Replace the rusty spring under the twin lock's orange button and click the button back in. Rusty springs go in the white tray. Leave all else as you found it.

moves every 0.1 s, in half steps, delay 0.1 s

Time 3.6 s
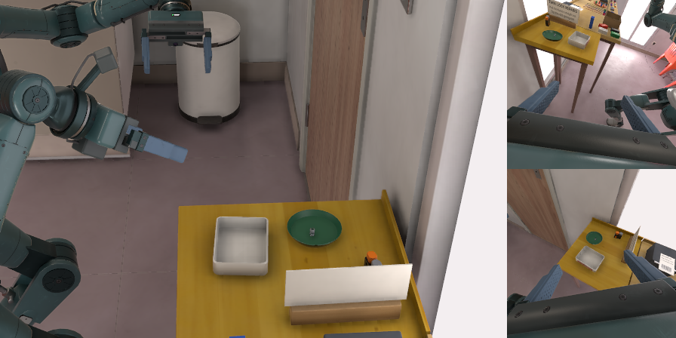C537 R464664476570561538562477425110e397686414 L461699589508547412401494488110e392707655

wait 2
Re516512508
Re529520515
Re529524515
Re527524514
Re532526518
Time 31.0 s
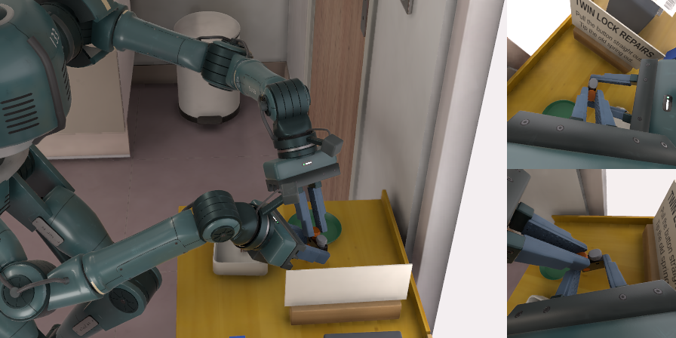C537 R524719483572560534543500410040e415712452 L523713483523586454411499454014e486687576

hold
R499470502507500492500 L499526502507500505500
R499464502510500491500 L499526504509500505500
R499466502 L499530504509500503500
hold
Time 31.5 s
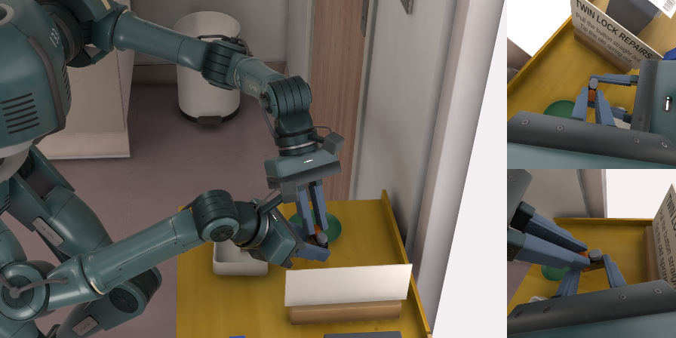C537 R524717483573558535543501410040e415712452 L523711483522586455411499454014e486686575

R502472501
L499538502
hold
R500470500505498491500 L499546504507500505500
R502468501504498489500 L499552504508500507500
R502466501 L499552504
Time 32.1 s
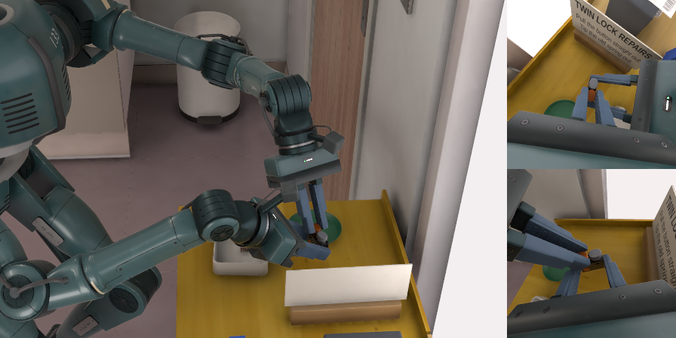C537 R524717483573558536544501410040e415712452 L523711483522587456411500455014e486685575

hold
hold
R501458503506500489500 L499552504509498503500
R501454503 L499556504
R501452503
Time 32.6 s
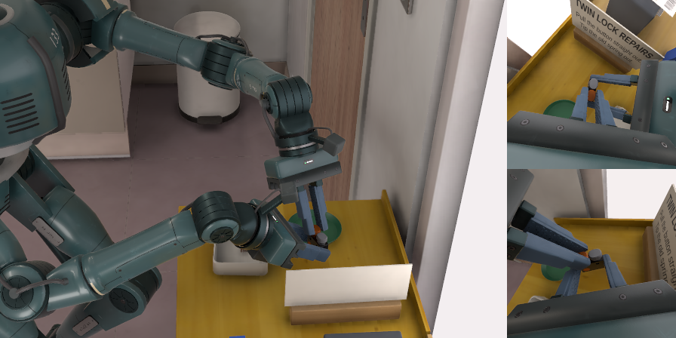C537 R524718483573558535543500410040e414712452 L523711483522587456411500454014e486686574

R501452503509500488500 L498556506511500506500
hold
hold
R502460501506498489500 L500544504507498503500
R502468501503498491500 L500534504506498502500
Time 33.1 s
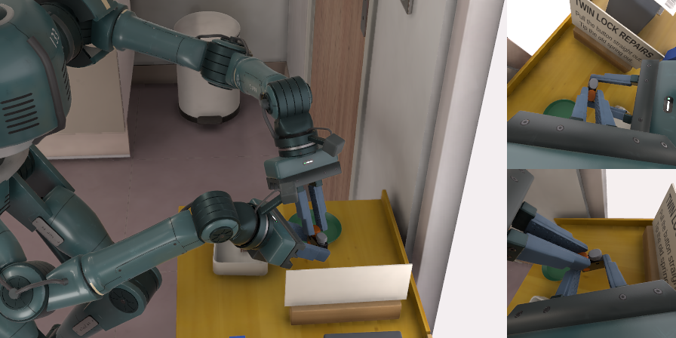C537 R524718483573558536543501410040e414712452 L523711483522587456411500454014e486685574

R500476500502500494500 L499524504503500503500
R500488500501500496500 L499516502501500503500
R499498497501500498500 L500508500501500503500
R499506497499500502500 L498500499501500503500
R499508497 L498498499499500502500
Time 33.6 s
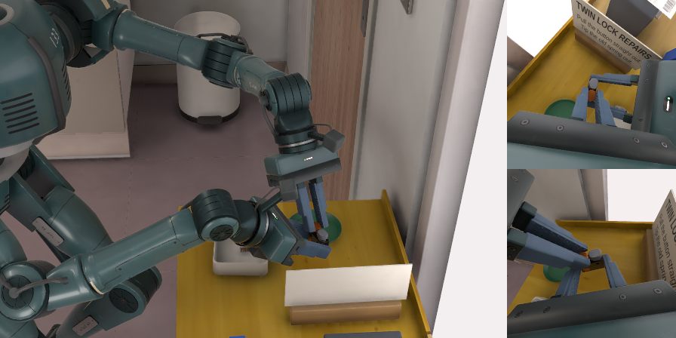C537 R524716483574557536544500410040e415712452 L523710483523587456411500454014e486685575

hold
R499512497
hold
L498498499500500500511
hold
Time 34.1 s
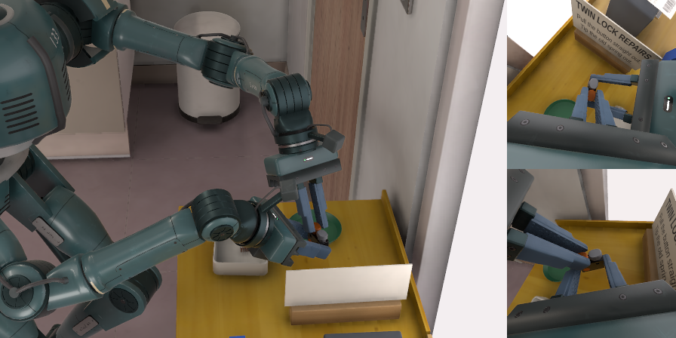C537 R524717483573557536544500410040e415712452 L523710483523587456411499454014e486685575

hold
L501500503
L501498503
L499486502
L498472506500500500515
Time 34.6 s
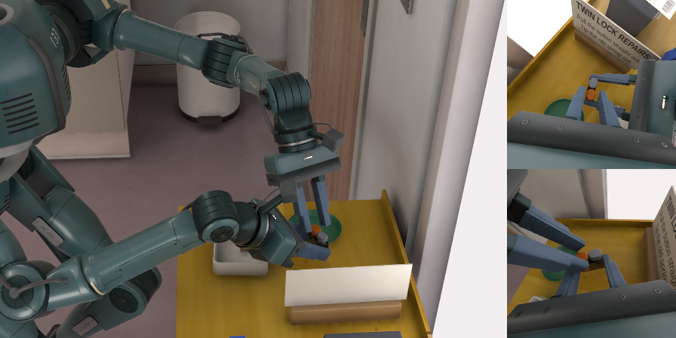C537 R524717483573558536544500410040e414712452 L523710484523587456411499454025e486685575

L497464525498500499500
R502500501500502500500 L499468549494500498500
R520500497500508500500 L499486566491500495500
R544500491500514500500 L499504572491500495500
R571500482500522500500 L500510562493500495500
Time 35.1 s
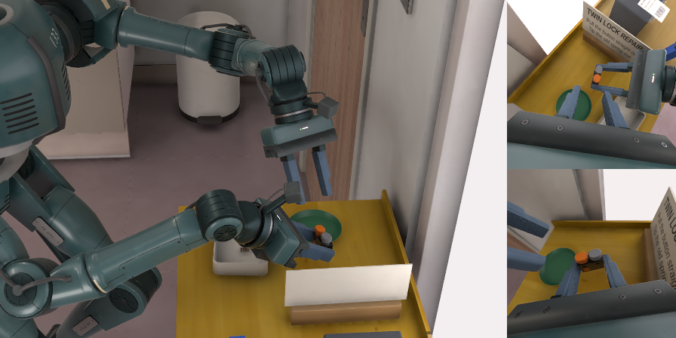C537 R529718482575558532539500408040e418710454 L523703497526583451411500454040e489687590

R587502479500526500500 L499510542494500498500
R580518481498526499500 L499506521
R561536484498522499500 L500502506
R534540489
R510536495
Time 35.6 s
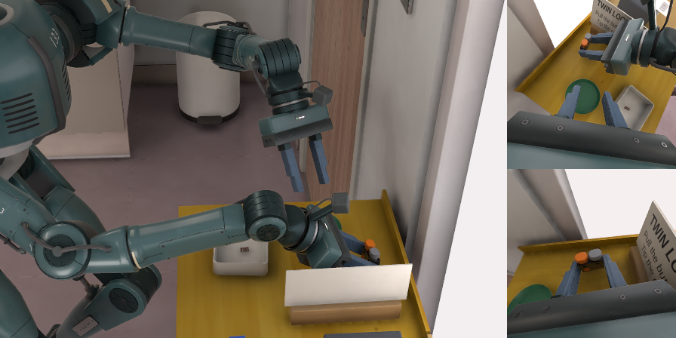C537 R546723478579558517521500402040e428703464 L522705503526582449411500454040e489689597

R501528498 L500500500
R498518499500500500512
R499508502
hold
hold
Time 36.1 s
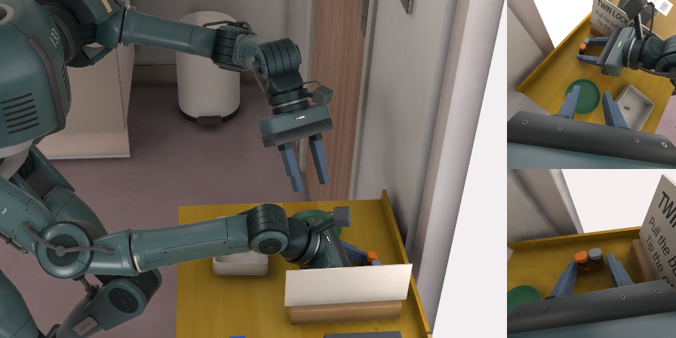C537 R547728478580558517521500402052e428704466 L522705503526582449411500454040e489689597

R500496500
R496482499
R491464497500500500517
R479444494499500504500
R468432494498500510500
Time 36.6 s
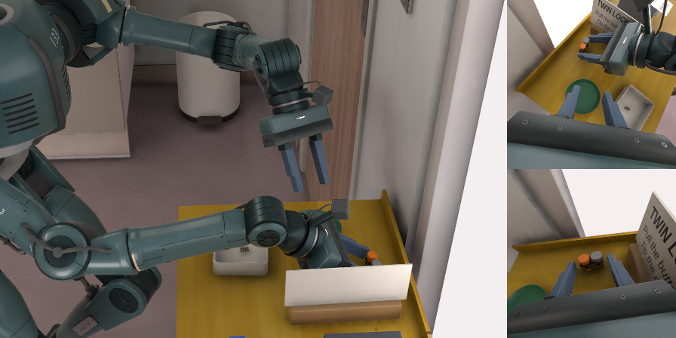C537 R545723477579558517521500402059e428704464 L523705503526582449411500454040e489689597

R453434493497500518500e496478475
R444446490495500526500
R449460487495500524500
R462472492497500518500
R478488496498500512500
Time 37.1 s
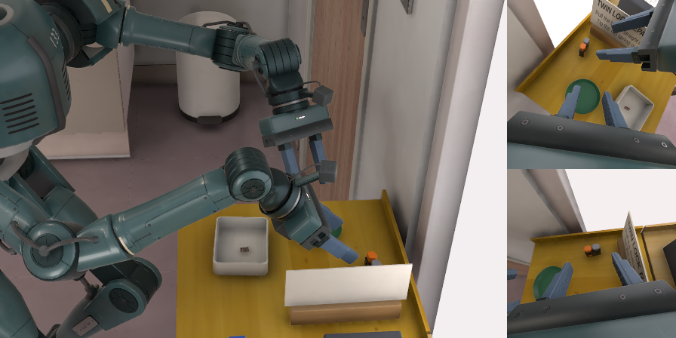C537 R533708475568572514520500402069e427697457 L522705503526582449411500454040e489689597

hold
hold
hold
hold
hold
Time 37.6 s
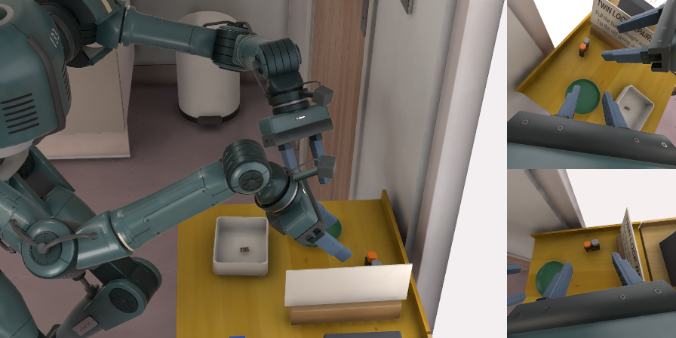C537 R531707474565574514520500402069e427696456 L522705503526582449411500454040e489689597

hold
hold
hold
hold
hold
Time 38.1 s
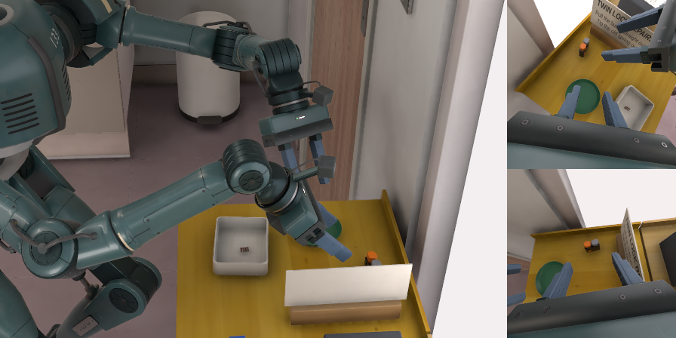C537 R531707474565574514520500402069e427696456 L522705503526582449411500454040e489689597

done
